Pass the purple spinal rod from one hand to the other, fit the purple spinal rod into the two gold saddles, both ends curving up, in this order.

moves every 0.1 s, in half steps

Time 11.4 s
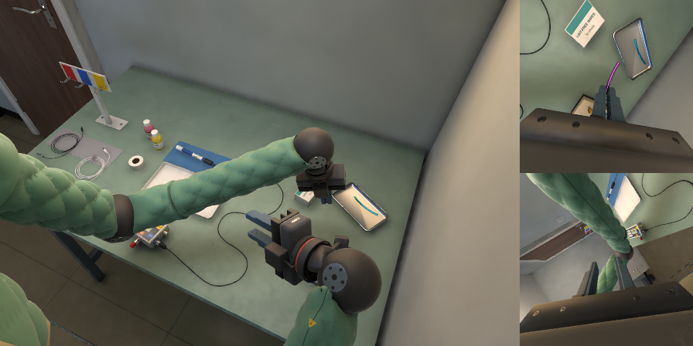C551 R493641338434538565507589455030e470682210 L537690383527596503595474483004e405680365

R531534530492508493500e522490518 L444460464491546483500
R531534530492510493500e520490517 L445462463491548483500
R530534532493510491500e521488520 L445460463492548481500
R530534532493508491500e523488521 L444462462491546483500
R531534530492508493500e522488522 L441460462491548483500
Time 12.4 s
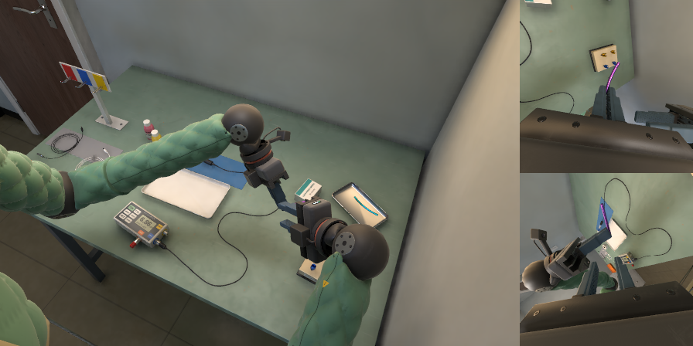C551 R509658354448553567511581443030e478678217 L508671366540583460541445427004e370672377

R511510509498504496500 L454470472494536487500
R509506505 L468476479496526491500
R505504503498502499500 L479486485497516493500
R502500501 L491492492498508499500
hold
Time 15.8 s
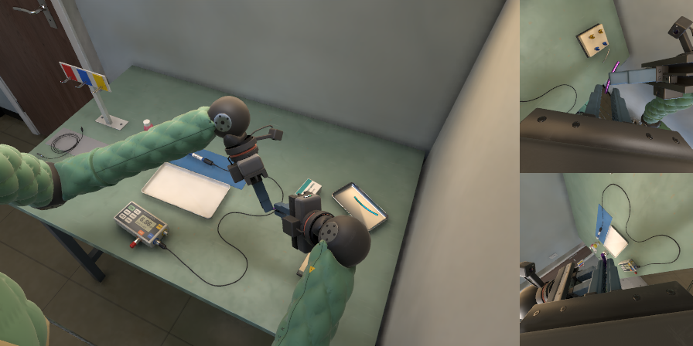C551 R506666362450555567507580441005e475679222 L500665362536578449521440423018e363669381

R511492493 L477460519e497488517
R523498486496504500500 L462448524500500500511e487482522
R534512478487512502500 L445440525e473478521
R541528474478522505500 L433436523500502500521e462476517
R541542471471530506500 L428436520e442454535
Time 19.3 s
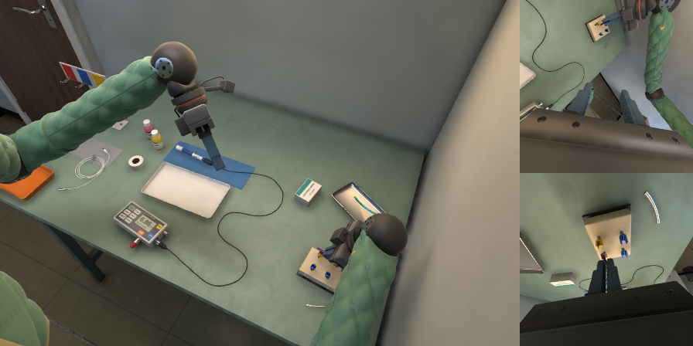C551 R537706354461589525448502415005e493667230 L475641373536578449521440423050e343654389

R503522507
R499512502
R498508496
hold
hold
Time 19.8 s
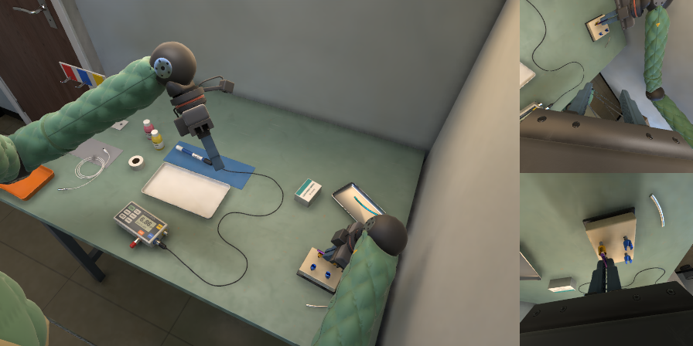C551 R538709354460589524448500414005e494665233 L475641372536578449521440423050e343654389

hold
R500498500
R500500500502500501500
R500502500
R499504497
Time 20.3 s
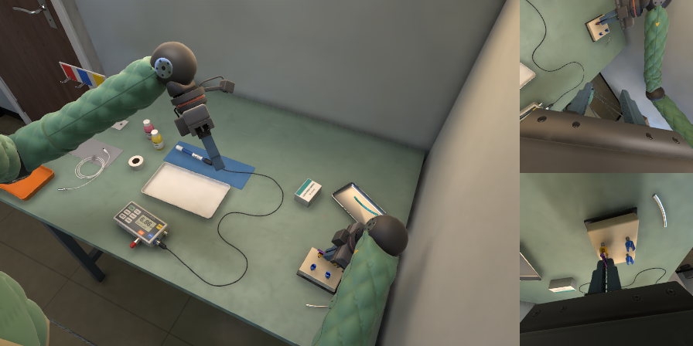C551 R538710355460588524448500414005e494665233 L475641372536578449521440423050e343654389

R499504497
R499504497
R498504499
R498508499
R498510499
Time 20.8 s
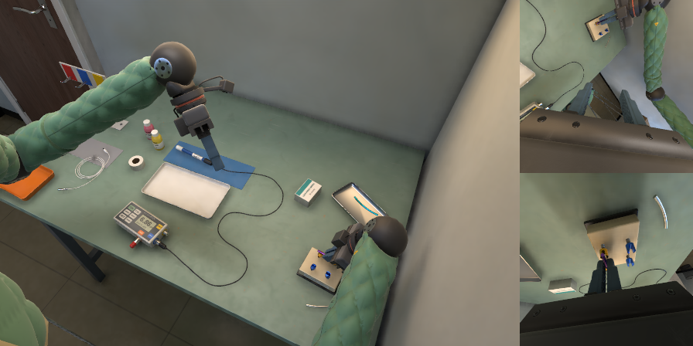C551 R538711355460588524448500414005e494665233 L475641372536578449520440423050e343654389

R498514499
R498496499
hold
hold
R498496496
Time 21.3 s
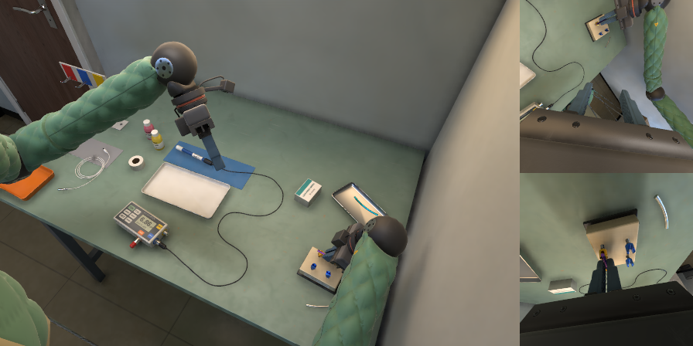C551 R538711355460588524448500414005e494665233 L475641373536578449521440423050e343654389

hold
hold
hold
R498500499
R498504499
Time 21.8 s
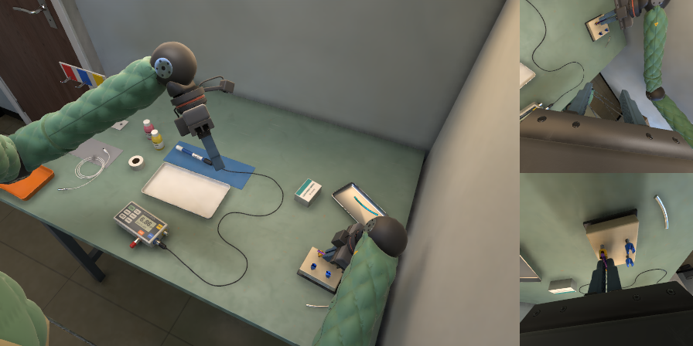C551 R538711355460588525448500414005e494665233 L475641372536578449521440423050e343654389

R498506496
R498504496
R499502497
R499502497
R499504497
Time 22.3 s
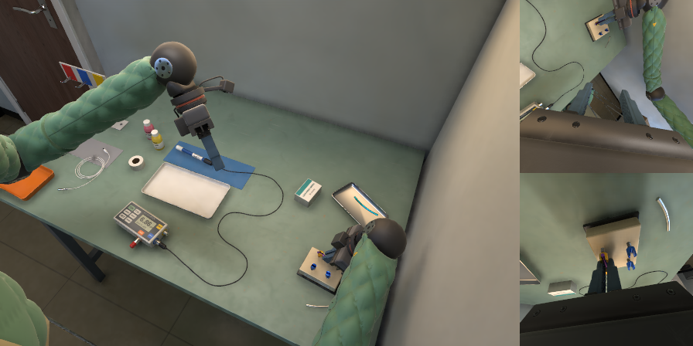C551 R538713355460588525448500414005e494665233 L475641372536578449521440423050e343654389

R498504499
R498506499
hold
hold
R499502497500500500511
R499498497
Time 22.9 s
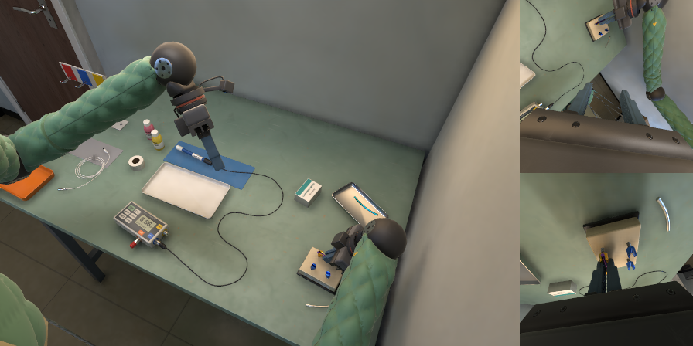C551 R538713355460588524448500414005e494665233 L475641372536578449521440423050e343654389

R499492497
R499482497
R499462495503500499500
R497446493507500497527e499500497
R492434490512500491500e493508484
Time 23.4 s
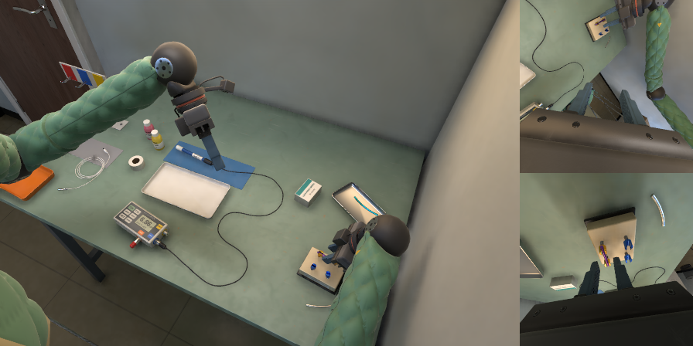C551 R538707354460588526448502414037e495665231 L475641372536578449521440423050e343654389

R486428489519500488533e490514473
R487432487519500488500e491514472
R489444491517500491500e493512480
R492460493513500494500e495506490
R496474495508500495500
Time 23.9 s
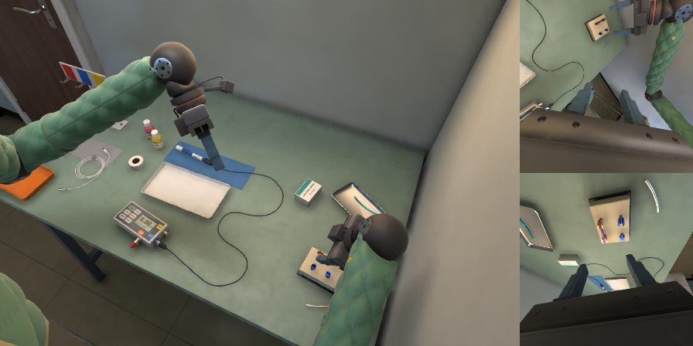C551 R535692352469587539449519416070e491670223 L475641372536578449521440423050e343654389

R497486498
hold
hold
hold
hold
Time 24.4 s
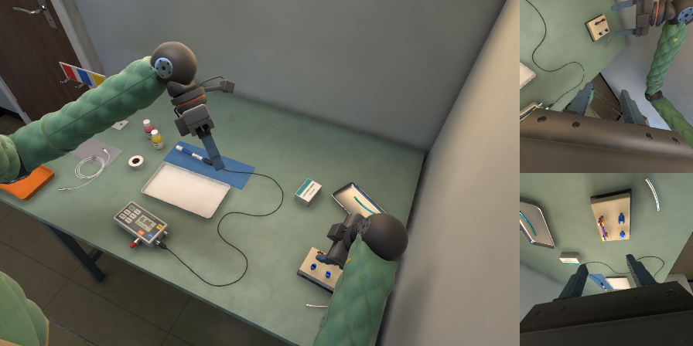C551 R535690352469587540449521416070e491670223 L475641372536578449521440423050e343654389

hold
R498498496
hold
hold
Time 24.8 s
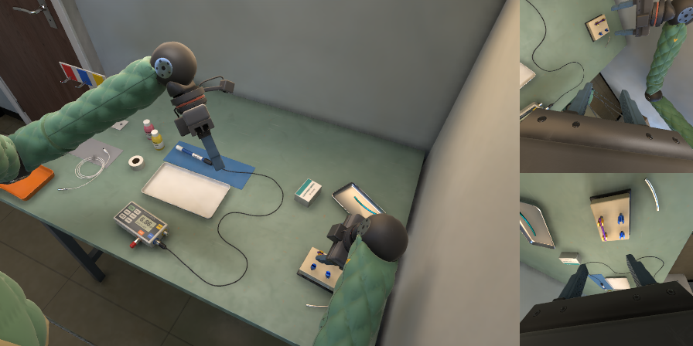C551 R535690352469587540449521416070e491670222 L475641372536578449521440423050e343654389

hold
hold
hold
hold
hold
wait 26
done
